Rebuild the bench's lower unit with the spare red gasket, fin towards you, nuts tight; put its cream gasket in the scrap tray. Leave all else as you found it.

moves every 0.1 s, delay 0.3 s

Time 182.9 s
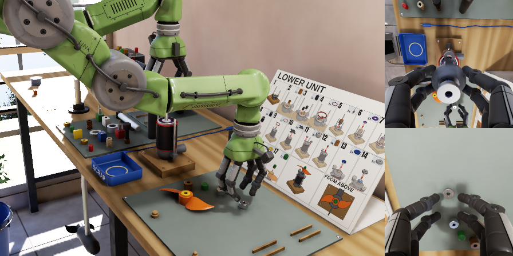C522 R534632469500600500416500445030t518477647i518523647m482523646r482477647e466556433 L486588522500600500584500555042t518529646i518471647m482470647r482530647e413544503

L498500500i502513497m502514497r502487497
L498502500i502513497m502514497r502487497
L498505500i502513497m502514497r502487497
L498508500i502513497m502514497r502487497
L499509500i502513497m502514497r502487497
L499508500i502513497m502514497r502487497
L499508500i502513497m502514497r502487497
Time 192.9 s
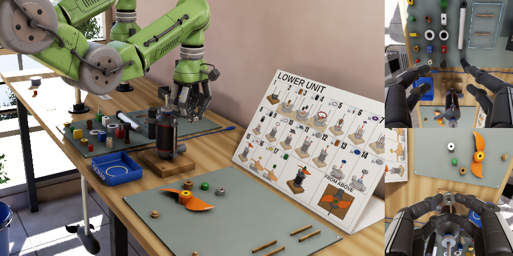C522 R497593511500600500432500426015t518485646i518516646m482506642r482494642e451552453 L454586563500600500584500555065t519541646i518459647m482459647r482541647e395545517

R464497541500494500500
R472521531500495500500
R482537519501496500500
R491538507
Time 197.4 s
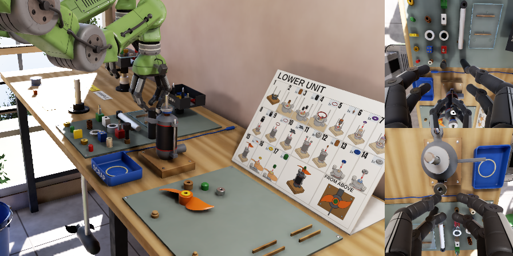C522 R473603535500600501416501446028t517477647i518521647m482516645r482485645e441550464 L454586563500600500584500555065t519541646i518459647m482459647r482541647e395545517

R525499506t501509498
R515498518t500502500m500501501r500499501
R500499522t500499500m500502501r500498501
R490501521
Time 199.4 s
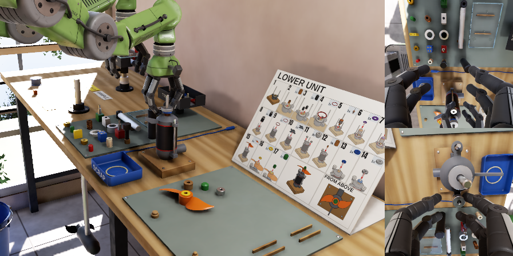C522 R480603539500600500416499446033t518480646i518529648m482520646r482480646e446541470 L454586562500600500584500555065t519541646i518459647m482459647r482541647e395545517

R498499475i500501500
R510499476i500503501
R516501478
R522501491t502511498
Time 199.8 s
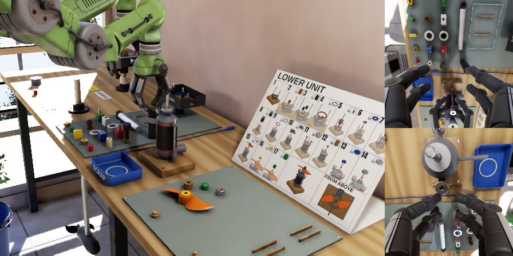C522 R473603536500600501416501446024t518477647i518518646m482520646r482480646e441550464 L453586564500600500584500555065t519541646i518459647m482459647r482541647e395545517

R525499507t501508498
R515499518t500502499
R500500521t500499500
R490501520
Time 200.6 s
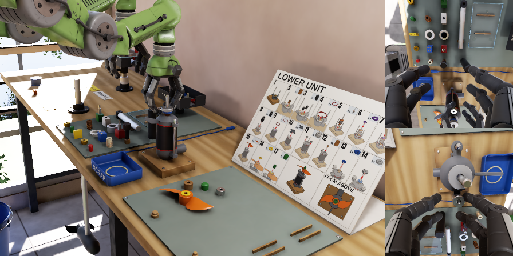C522 R480603539500600500416499446034t519480646i518530648m482520646r482480646e446541470 L454586562500600500584500555065t519541646i518459647m482459647r482541647e395545517

Ri500501500
Ri500503501
Ri500504501
Ri500502501
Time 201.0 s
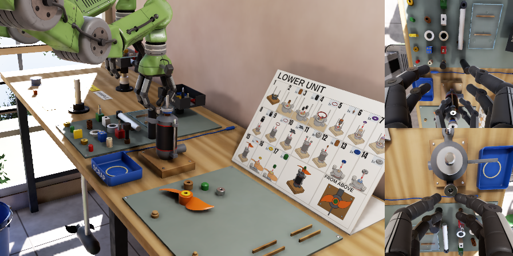C522 R477603538500600500416500446021t519480646i518517645m482520646r482480646e444546467 L454586563500600500584500555065t519541646i518459647m482459647r482541647e395545517

hold
R495499497
R488499496
R487499490
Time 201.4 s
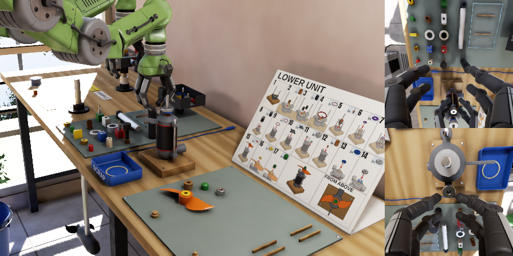C522 R477603538500600500416500446024t519480646i518520646m482520646r482480646e444545467 L454586563500600500584500555065t519541646i518459647m482459647r482541647e395545517

R496499484
R506499479
R513501476
R519502483t501510498
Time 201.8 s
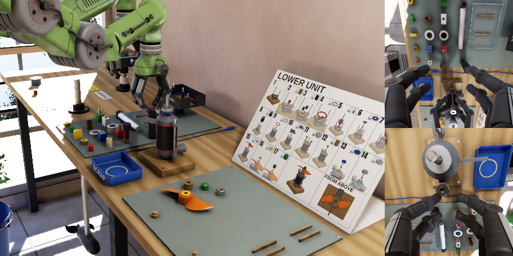C522 R473603535500600501416501445030t518475647i518521647m482520646r482480646e441550464 L454586563500600500584500555065t519541646i518459647m482459647r482541647e395545517

R525500499t501511498
R522498514t500507499
R507499521t500501500 L499500500
R494501521t500498500i500495499
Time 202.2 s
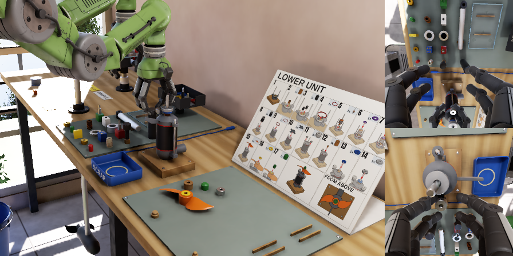C522 R480604530500600501416500446026t519479647i518521647m482520646r482480646e445549462 L454586563500600500584500555065t519541646i518459647m482459647r482541647e395545517

R486500520
R481498513t500498500i500488498
R474499497i500485497
R477500483
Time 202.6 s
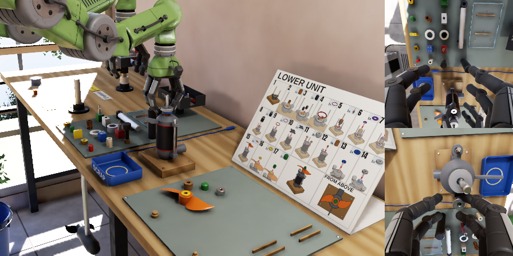C522 R482604537499600499416499446035t519481646i518532648m482520646r482480646e447541469 L454586562500600500584500555065t519541646i518459647m482459647r482541647e395545517

R491499477i500499500
R505498476i500502500
R513501476i500503501
R518502484t501510498
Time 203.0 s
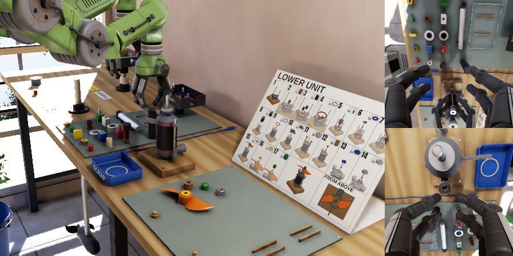C522 R473604536500600500416500446023t519479646i518518646m482520646r482480646e441549464 L454587563500600500584500555065t519541646i518459647m482459647r482541647e395545517

R525500500t501511498
R522499514
R507499520t500501500
R494501520t500498500i500494498
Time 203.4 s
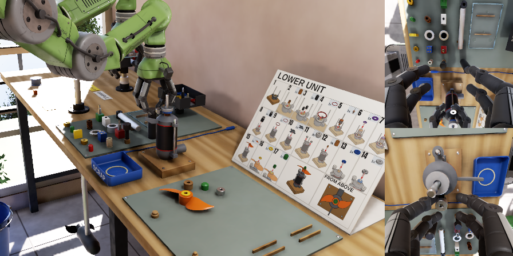C522 R481604531500600500416500446025t518480646i518521647m482520646r482480646e445549463 L454586562500600500584500555065t519541646i518459647m482459647r482541647e395545516

R487500520i500494498
R482499513i500487498
R474499497i500484497
R477500483
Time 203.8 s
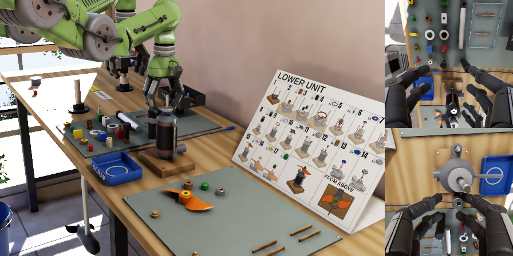C522 R482604537499600499416499446035t519481646i518532648m482520646r482480646e447541469 L454586562500600500584500555065t519541646i518459647m482459647r482541647e395545517

R491499476i500499500
R505498476i500503501
R513500476i500504501
R518501484t501510498
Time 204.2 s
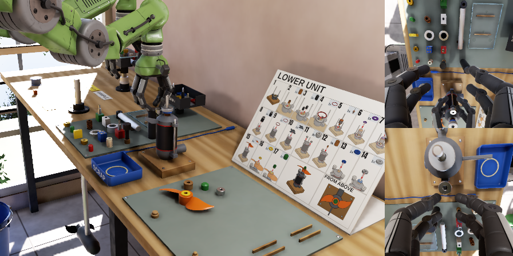C522 R473603535500600501416501446024t518476647i518517645m482520646r482480646e441549464 L454586563500600500584500555065t519541646i518459647m482459647r482541647e395545517

R524500500t500511498
R521499514
R508499521t500501500
R495501521t500498500i500495499
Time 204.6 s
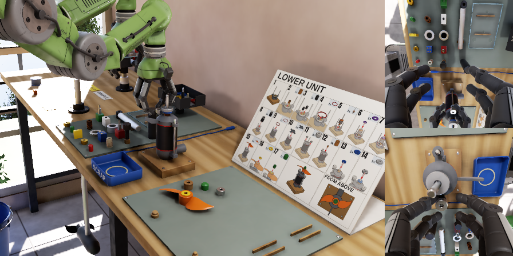C522 R481604531500600500416500446024t518480646i518521646m482520646r482480646e445549462 L454586562500600500584500555065t519541646i518459647m482459647r482541647e395545516

R487500520i500494499
R485499513i500487498
R486498499i500484497
R491499488i500487497
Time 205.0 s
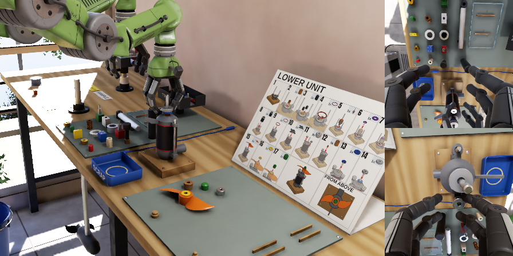C522 R482604537499600499416499446035t518481646i518532648m482520646r482480646e447541470 L454586562500600500584500555065t519541646i518459647m482459647r482541647e395545517

R499498484i500497500
R503498486i500503501
R503498492
Ri500503500
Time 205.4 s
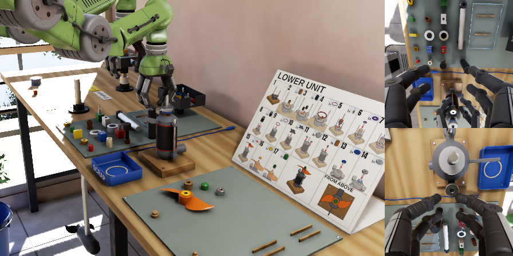C522 R477604537500600500416500446021t518480646i518516645m482520646r482480646e444546466 L454587563500600500584500555065t519541646i518459647m482459647r482541647e395545517

Ri500501500
hold
R502493499500501500500t500497500i500503500m500503500r500497500
R508480500500504500500
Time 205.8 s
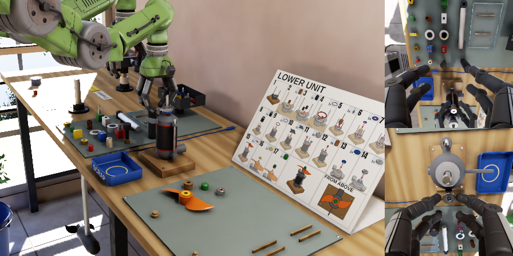C522 R479603535500600500416500446024t518480646i518520646m482520646r482480646e444547465 L454586563500600500584500555065t519541646i518459647m482459647r482541647e395545517

R523477502500511500500i500502500
R542487506500521500500
R554499501500530500500
R557506491500537500500
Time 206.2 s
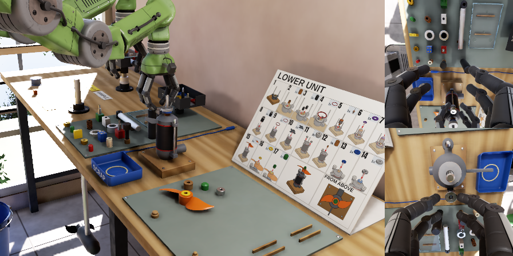C522 R483598536500600500412500452030t518477646i518523646m482522647r482477646e447543467 L454586563500600500584500555065t519541646i518459647m482459647r482541647e395545517

R549513475500541500500
R536518461501544499500
R524522450501545499500
R518522447501545499500
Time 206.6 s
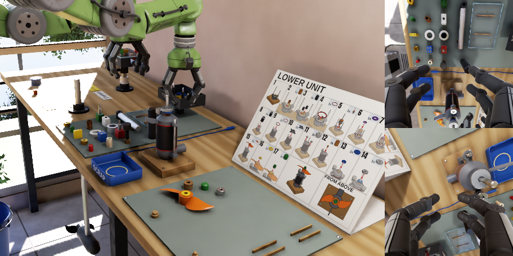C522 R503599535499600499400499492030t518477646i518523646m482523647r482477646e461526471 L454587563500600500584500555065t519541646i518459647m482459647r482541647e395545517

R517522447500545500500
R517523447500545500500
R518523448499543500500
R518524447499542500500
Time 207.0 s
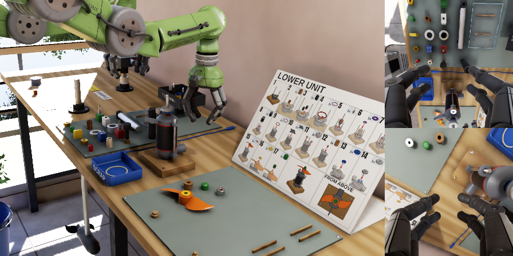C522 R515609514500600501420499560030t518477646i518523646m482523647r482477646e462544457 L454586563500600500584499555065t519541646i518459647m482459647r482541647e395545516

R519524447500538500500
R518526447500534500500
R514527457500526500500
R507529475500516500500
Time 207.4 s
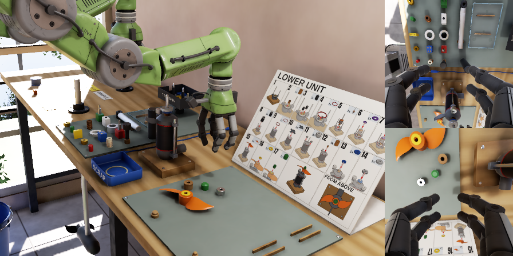C522 R522618495500600500462500593030t518477646i518523646m482523647r482477646e462554444 L454586563500600500584500555065t519541646i518459647m482459647r482541647e395545517

R502524490499507499500
R500512498499502499500
hold
hold
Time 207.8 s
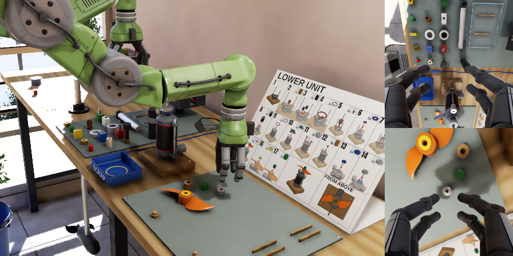C522 R527630480499600501494499600030t518477646i518523646m482523647r482477646e464556439 L454586562500600500584500555065t519541646i518459647m482459647r482541647e395545517

hold
hold
hold
hold
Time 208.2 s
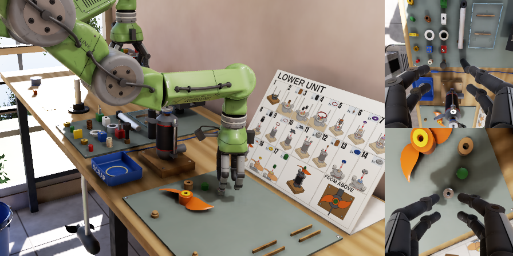C522 R528632481500600500495500600030t518477646i518523646m482523647r482477646e464556439 L454586563500600500584500555065t519541646i518459647m482459647r482541647e395545517

R498499499
hold
hold
hold
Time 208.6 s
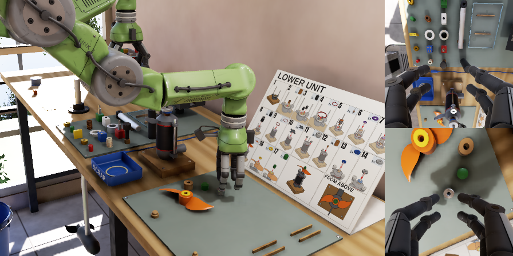C522 R528632480500600500494500600030t518477646i518523646m482523647r482477646e463556439 L454586563500600500584500555065t519541646i518459647m482459647r482541647e395545517

R500507499
R500514499
R499515499
R499510500
R499506500
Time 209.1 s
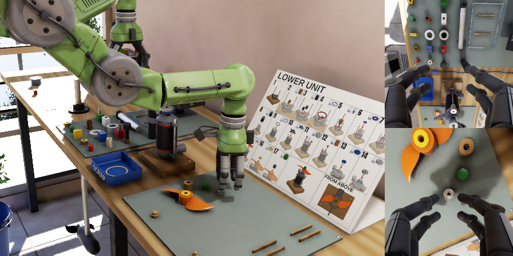C522 R527634480500600500494500600030t518477646i518523646m482523647r482477646e464555439 L454586563500600500584500555065t519541646i518459647m482459647r482541647e395545517

hold
hold
hold
Rt500504500i500495500m500495500r500505500
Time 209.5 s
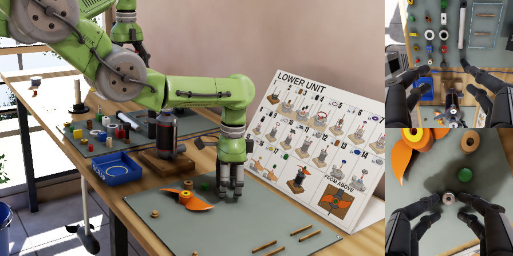C522 R528638481500600500494500600030t518477646i518523646m482523647r482477646e465554440 L454586563500600500584500555065t519541646i518459647m482459647r482541647e395545517

R499500499t500510500i500489500m500489500r500511500
Rt500511500i500489500r500511500
Rt500503499i500494498m500494498r500505498
Rt500506496i500488494m500491495r500509495
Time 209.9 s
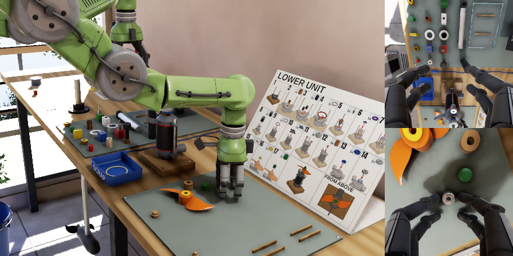C522 R528638481500600500494500600021t518481646i518519647m482518647r482481647e465554440 L454586563500600500584500555065t519541646i518459647m482459647r482541647e395545517

Rt500511494i500481490m500485492r500514492
Rt500513495i500482492
Rt500514495r500509497
R498495499i500483494m500492497
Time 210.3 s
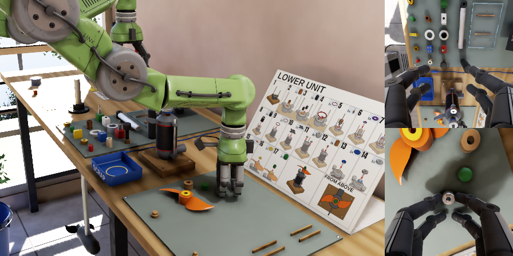C522 R528638481500600500494500600017t518483646i518515646m482509643r482491643e465554440 L454586563500600500584500555065t519541646i518459647m482459647r482541647e395545517

R498490499
R499486499i500482493
R499485499
R499490499
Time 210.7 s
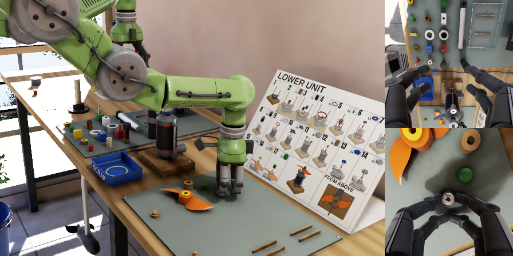C522 R527638480500600500494500600016t518484646i518516646m482506642r482494642e465555439 L454586563500600500584500555065t519541646i518459647m482459647r482541647e395545517

hold
R499498499
hold
hold
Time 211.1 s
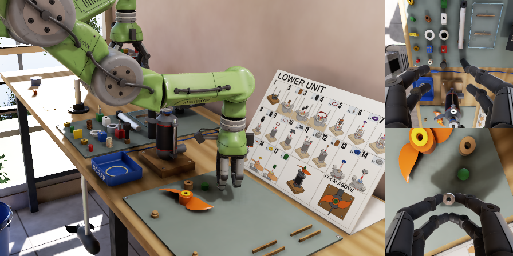C522 R528633480500600500494500600016t518485646i518516646m482506643r482494643e464555439 L454586563500600500584500555065t519541646i518459647m482459647r482541647e395545517

R491488508500503500500
R482477517500507500500
R474467525500512500500
R469462529500516500500
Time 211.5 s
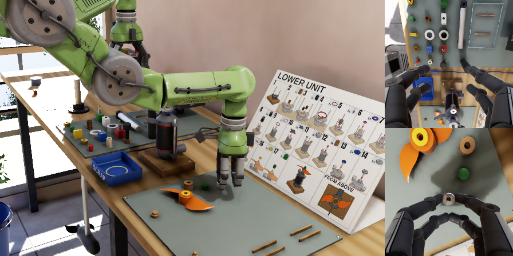C522 R527632481500600500496500600016t518485646i518516646m482506643r482494643e463556439 L454586563500600500584500555065t519541646i518459647m482459647r482541647e395545517

R467459531500520500500
R467459531500522501500
R468459532500523501500
R468460532500522501500
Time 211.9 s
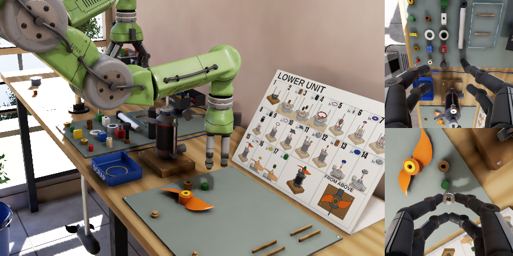C522 R515617493501600500517500598016t518485646i518516646m482506643r482494643e456559442 L454586563500600500584500555065t519541646i518459647m482459647r482541647e395545517

R468463531500519501500
R470470528500515501500
R480489519500509500500
R491507507
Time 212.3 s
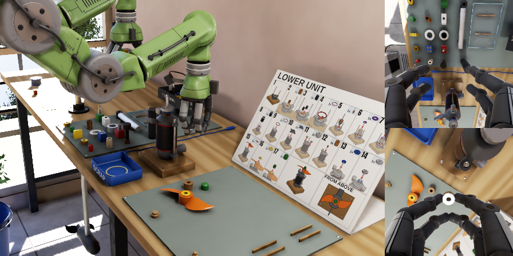C522 R503603504500600500544500590016t518485646i518516646m482506643r482494643e452556449 L454586563500600500584500555065t519541646i518459647m482459647r482541647e395545517

R498511500
hold
hold
hold
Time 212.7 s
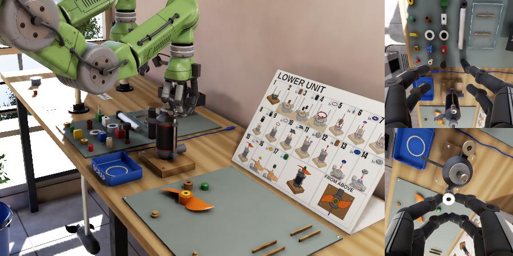C522 R496600511500600500553500585016t518485646i518516646m482506643r482494643e450556451 L454586563500600500584500555065t519541646i518459647m482459647r482541647e395545517

R499500498
R499502498
R500505498
R500506498
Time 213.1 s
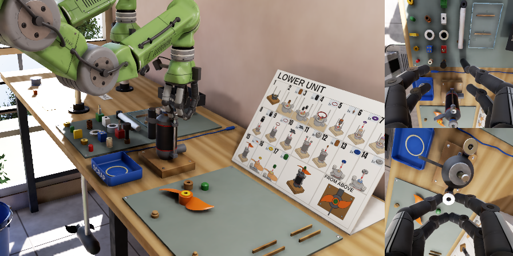C522 R496601511500600500553500585016t518485646i518516646m482506643r482494643e450556451 L454586563500600500584500555065t519541646i518459647m482459647r482541647e395545517

R500506498
R499505498
R499504498
R500502497500502500500
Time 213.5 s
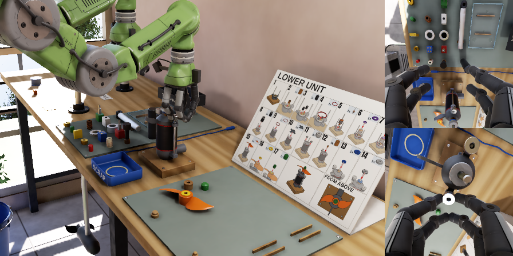C522 R496603511500600500553500585015t518485646i518516646m482506643r482494643e450556451 L454586563500600500584500555065t519541646i518459647m482459647r482541647e395545517

R499502496500510500500
R498502495500520500500
R497502495500525500500
R497502495500526500500
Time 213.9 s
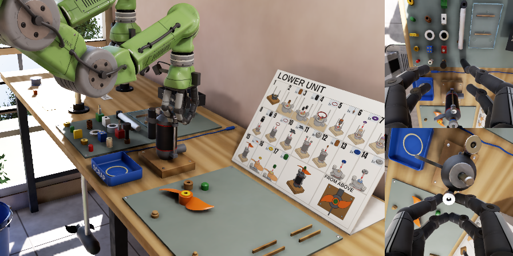C522 R496604511500600500555500583015t518485646i518516646m482506643r482494643e449557451 L454586563500600500584500555065t519541646i518459647m482459647r482541647e395545517

R497501495499526500500
R497501495499526500500
R496502496500526500500
R496502496500524500500
